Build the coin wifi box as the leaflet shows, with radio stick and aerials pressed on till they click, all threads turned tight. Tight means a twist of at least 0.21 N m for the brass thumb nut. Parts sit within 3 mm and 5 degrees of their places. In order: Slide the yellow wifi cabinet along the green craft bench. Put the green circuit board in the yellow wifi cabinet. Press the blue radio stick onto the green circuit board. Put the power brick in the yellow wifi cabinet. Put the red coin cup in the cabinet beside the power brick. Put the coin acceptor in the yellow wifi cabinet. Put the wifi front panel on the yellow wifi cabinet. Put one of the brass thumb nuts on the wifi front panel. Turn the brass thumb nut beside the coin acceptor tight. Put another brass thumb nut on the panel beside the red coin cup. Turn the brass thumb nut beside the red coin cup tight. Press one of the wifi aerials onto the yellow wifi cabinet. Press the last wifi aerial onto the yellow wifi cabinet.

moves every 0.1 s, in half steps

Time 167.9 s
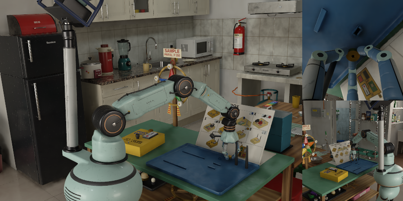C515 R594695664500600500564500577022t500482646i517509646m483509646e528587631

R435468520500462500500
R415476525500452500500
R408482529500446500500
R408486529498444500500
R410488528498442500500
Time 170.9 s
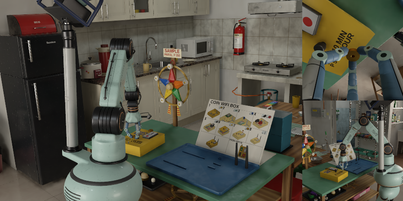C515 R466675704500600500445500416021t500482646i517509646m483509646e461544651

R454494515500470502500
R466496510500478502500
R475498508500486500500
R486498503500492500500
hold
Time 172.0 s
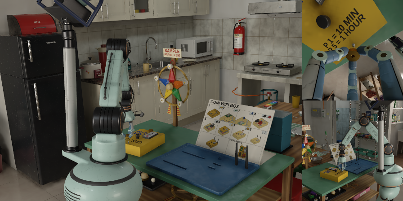C515 R458675706500600500462500407021t500482646i517509646m483509646e457544652

R502510500500502500500
R501512498
R501512498
R500510500
R500510500
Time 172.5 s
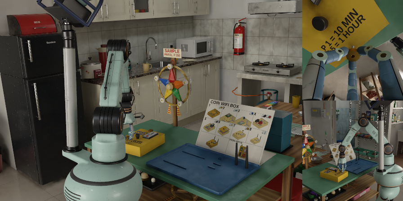C515 R458678706500600500462500408022t500482646i517510646m483509646e458546654

R500512500
R500512500
R500510500
R500510500
R500508500
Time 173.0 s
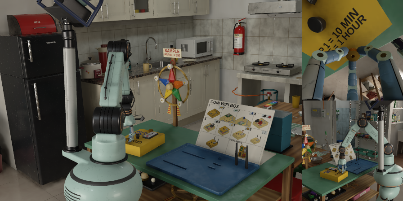C515 R458681706500600500462500408022t500482646i517510646m483509646e458547656

R500508500
R500508500
R500510500
R500510500i483491491m517492492
R500508500
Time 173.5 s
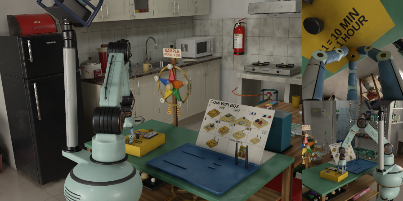C515 R458683706500600500462500408022t500482646i517510646m483509646e458549657

R500506500
hold
R500500500
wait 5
R500500500500544500500
R500500500500590500500
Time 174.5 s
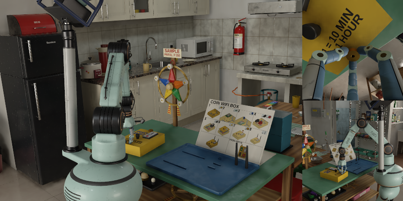C515 R458683706500600500442500419021t500482646i517509646m484510646e458549657

R500502500500606500500
R500502500500606500500
R500500500500608500500
R500500500500608500500
R499502502500608500500
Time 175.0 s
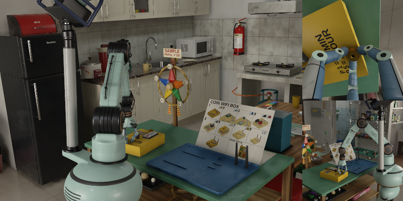C515 R458683706500600500400500506021t500482646i517509646m484510646e458549657

R499502502500608500500i482492491m516490491
R500500502500606500500
R500502502500608500500
R500502502500608500500
R500500502500608500500
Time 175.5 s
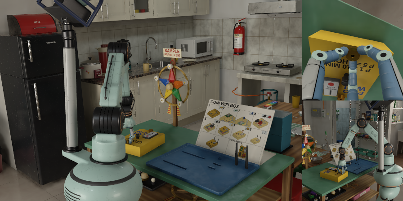C515 R458683706500600500451500587021t500482646i517508646m484509646e458549657

R500502502500608500500i481494491m515490492
R499502502502608500500
R500500502502608500500
R500502502500610502500
R500502502500610502500
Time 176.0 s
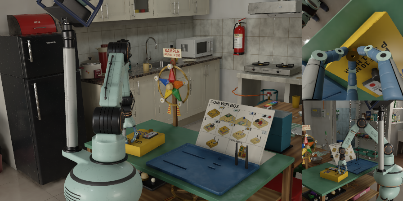C515 R458684706500600500548500588021t500481646i516509646m483508646e458549657

R500502502500608500500
R500502502500606500500
R500502502500608500500
R502502501500608500500i483492492m517492491
R502502501500606500500
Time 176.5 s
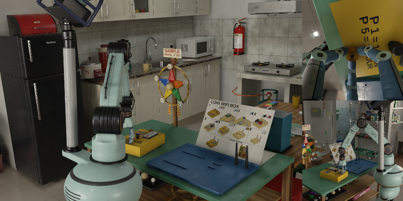C515 R458684706500600500600500506021t500481646i516509646m483509647e458549657

R500502502500606500500
R500502502500608500500
R500502502500608500500
R502502501500606500500
R502502500500608500500
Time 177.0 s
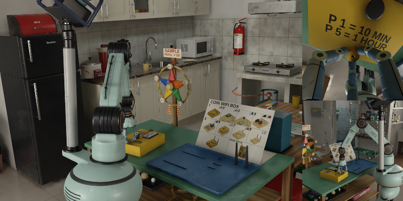C515 R458684706500600500559500419021t500482646i516509647m483509647e458549657

R500502500500600500500
R500502500500562500500
R500502500500522500500
R500502500500504500500
hold
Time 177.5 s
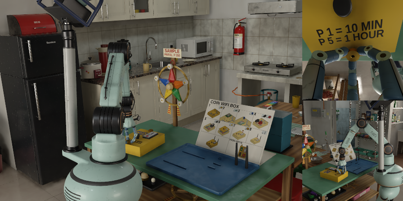C515 R458684706500600500524500403023t500481646i517510647m483510647e458549657

Rt500509496i487494493m513493493
Rt500503499i495498498m505497498
Rt500499500i501501500m499501500
Rt500497500i502502500m497502500
Rt500495500i504502500m496502500
hold
Rt500498500i503502500
Rt500499500i502501500m499501500
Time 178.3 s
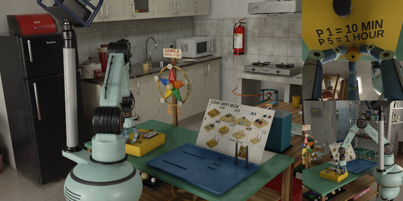C515 R458684706500600500525500403032t500476646i521512647m479512647e458549657

R500500502500492500500
R500500502500454500500
R500500500500412500500t500499501
R500500498502392500500
R500500498502390500500
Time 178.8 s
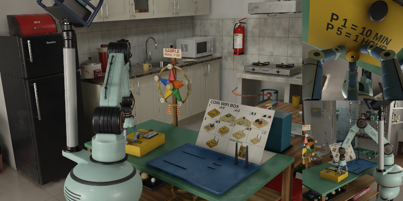C515 R458684706500600501578501437034t500475647i522513647m478512647e458549657

R500500500500390500500
R500500500500390500500
R502500500500390500500
R502500500500388500500
R500500500500390500500
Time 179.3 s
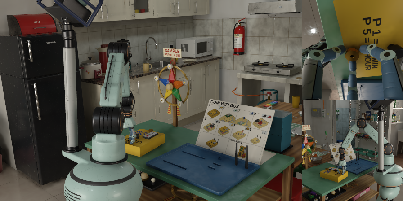C515 R458684706500600500594500535034t500475647i522513647m478512647e458549657

R500500500500388500500
R500500500500388500500
R500502500500390500500
R500502500500390500500
R500500502500390500500
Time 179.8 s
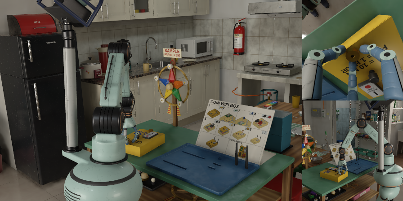C515 R458684706500600500518500598034t500475647i522513647m478512647e458549658

R500500502500390500500
R500500500500390500500
R500500498500388500500
R500500500500390500500
R500500500500390500500
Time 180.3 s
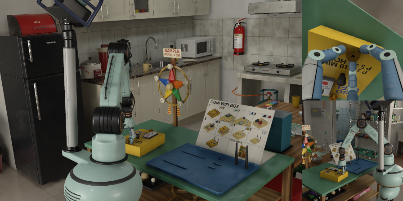C515 R458684706500600500424500565034t500475647i522513647m478512647e458549658

R500500500500390500500
R500500500500390500500
R500500500500390500500
R500500500500390500500
R500500500502388500500
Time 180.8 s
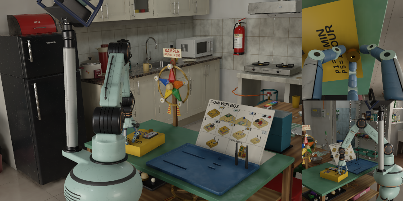C515 R458684706500600500405500468034t500475647i522513647m478512647e458549658

R500500500502390500500
R500500500500390500500
R500500500500390500500
R500500500500396500500
R500500500500434500500
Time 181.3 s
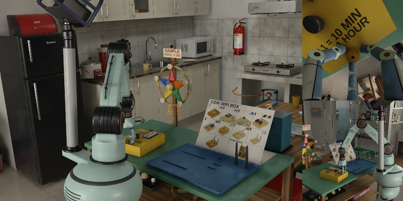C515 R458684706500600500473500404034t500475647i522513647m478512647e458549658

hold
R500500500500496500500
hold
hold
Rt500506500i495497500m505497500
hold
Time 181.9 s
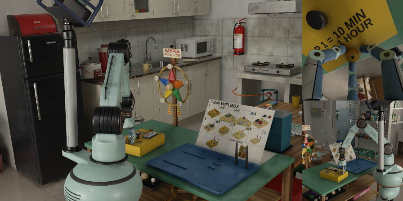C515 R458684706500600500477500403032t500476647i521512647m479512647e458549658

Rt500506500i495497500
Rt500506500i495497500m501500500
Rt500502499i499499499m502499499
Rt500506497i493496496m508495496
Rt500510495i487493493m514491493
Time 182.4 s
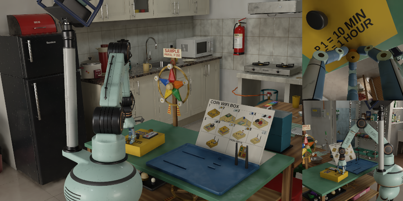C515 R458684706500600500477500403023t500481647i517510646m482510647e458549658

Ri488493494
R502500500500508500500m513493494
R502500500500546500500
R500500500500588500500
R500500500500608500500t500511495i487493494m514491493
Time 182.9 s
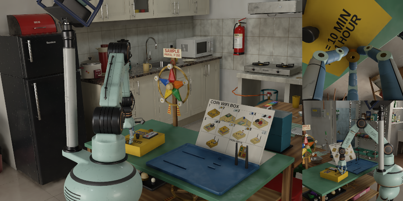C515 R458684706500600500438500422022t500482647i517509646m483511646e458549658

R500500500500610500500t500512494i485493492m515490492
R500500500500610500500t500513494i483492491m516489491
R500500500500612500500
R500500500500610500500
R500500500500612500500
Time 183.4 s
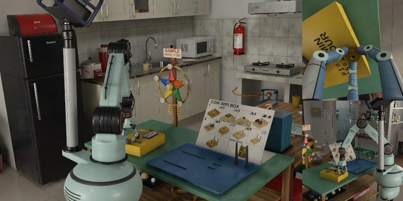C515 R458684706500600500401500514022t500482646i517509646m484511646e458549658

R500500500500610500500
R500500500500610500500
R500500500500610500500
R500500502500612500500
R500500502500612500500
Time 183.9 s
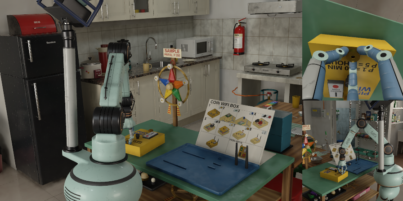C515 R458684706500600500461500592021t500482647i517509646m484510646e458549658

R500500502500610500500i482493491m515488491
R502500501500612500500
R502500501500612500500
R502500500500612500500
R502500500500612500500
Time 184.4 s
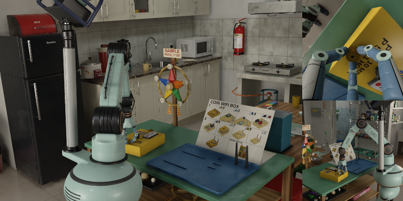C515 R458684706500600499559500581021t500482647i517509646m484510646e458550658

R502500500500612500500
R502500500500612500500
R502500500500612500500
R502500500500610500500
R502500500500610498500i482494491m514489492
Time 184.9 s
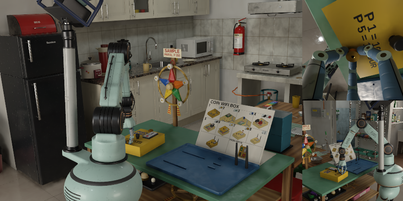C515 R458684706499600500600501491021t500482647i517509646m484509646e458549658

R501500498500612498500
R501500498500612500500
R501500498500612500500
R501500498500612498500
R501500498500604498500
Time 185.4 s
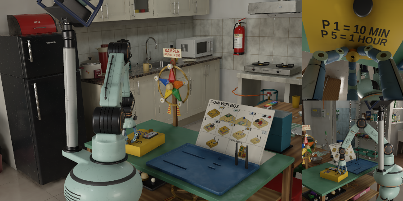C515 R458684706500600500543500410022t500482647i516510646m483509647e458549658

R501500498500566500500
hold
R500500498498504500500
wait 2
Rt500510495i487494494m512492494
Rt500504498i496498498m504497498
Rt500499500i501501500m499501500
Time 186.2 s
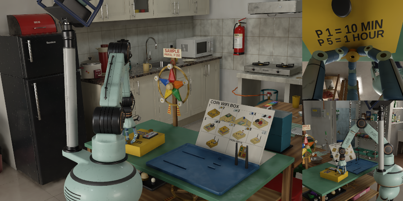C515 R458684706499600500524500403023t500481647i517509646m482509647e458549658

R500500498t500497500i503502500m497502500
Rt500495500i504503500m496502500
Rt500494500i505503500m496503500
Rt500495500i503502500m498502500
Rt500496500
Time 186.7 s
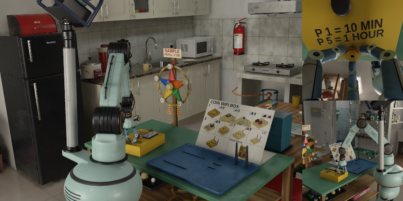C515 R458684706499600500524500403035t500474647i521513646m478512647e458549658

R500500500500492500500
R500500500500454500500t500499500
R500500500502412500500t500501500
R500500500502392500500t500504499i496497499m505497498
R500500500502390500500t500509497i489493496m512493495
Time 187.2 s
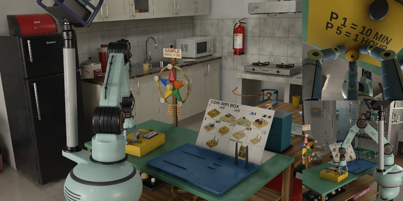C515 R458684706500600501578501437031t500475646i520512646m480511646e458549657

R500500500500390500500t500501500i501500500m499500500
R500500500500390500500
R500500500500390500500t500496502i505502502m494504502
R500500500502390500500t500498501i503501501m497502501
R500500500502388500500i501500500m499501500
